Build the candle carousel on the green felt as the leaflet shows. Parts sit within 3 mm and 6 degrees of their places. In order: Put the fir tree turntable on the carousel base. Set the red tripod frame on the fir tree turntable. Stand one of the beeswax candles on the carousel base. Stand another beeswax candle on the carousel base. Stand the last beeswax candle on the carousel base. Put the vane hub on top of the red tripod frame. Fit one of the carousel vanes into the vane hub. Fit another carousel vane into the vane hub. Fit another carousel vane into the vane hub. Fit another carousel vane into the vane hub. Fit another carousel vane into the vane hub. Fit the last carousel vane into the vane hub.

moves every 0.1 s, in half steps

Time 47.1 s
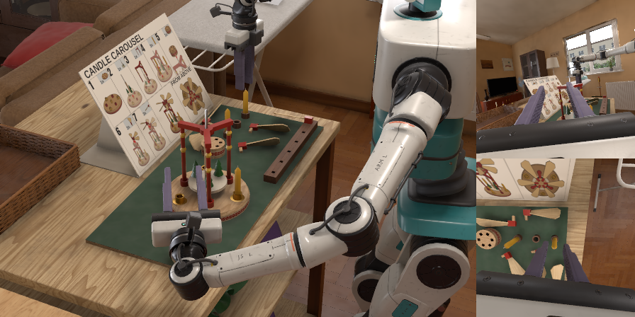C532 R504752741501600500553500585035e573681771 L472720584491478597600500509050e549710525

hold
hold
R503504497
R505510494
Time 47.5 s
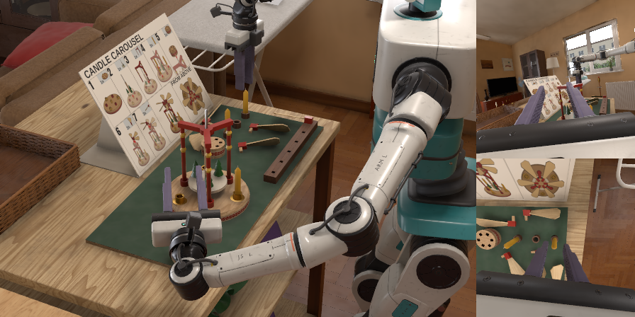C532 R504753741500600500553500585035e573681771 L472720584491478597600500509050e548710525

R505520494
R505528494
R504532495
R500530497
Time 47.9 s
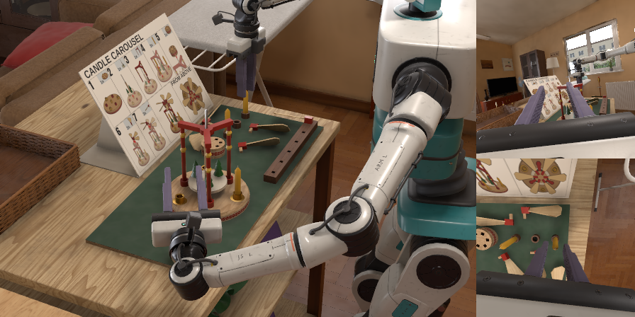C532 R505758740500600500553500585035e573683771 L472720584491478597600500509050e548710525

R500522500
R500514500500500500473
R500506500
R500504500
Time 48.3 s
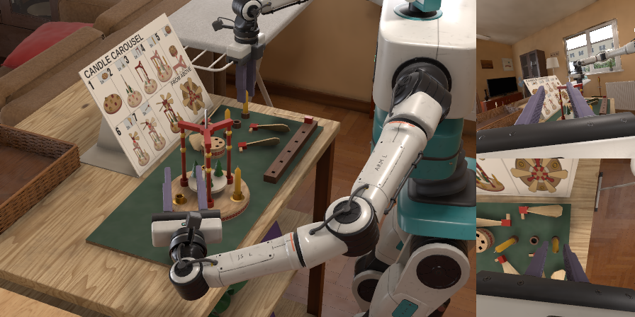C532 R505761740500600500553499585026e573684771 L472720584491478597600500509050e548710525

hold
hold
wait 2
R500498500500502500504
R500492500
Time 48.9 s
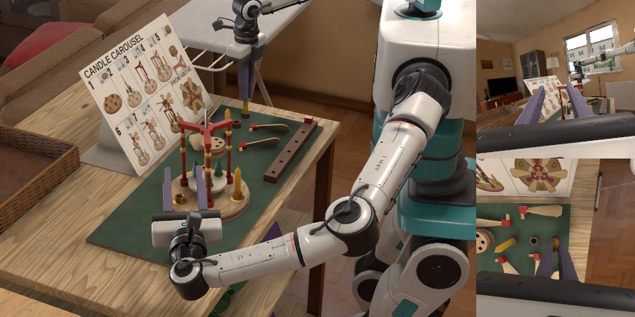C532 R505761740500600501553499585013e573684771 L472720584491478597600500509050e548710525

R500480500500500500500
R498466499
R498452496
R498442490
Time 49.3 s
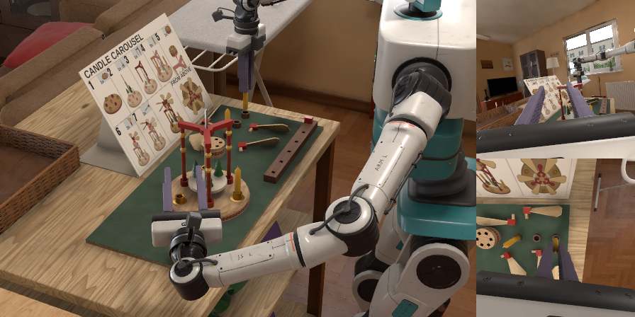C532 R505753739500600500553500585013e573682771 L472720584491478597600500509050e548710525

R493434475
R485432456
R480442435
R473456418
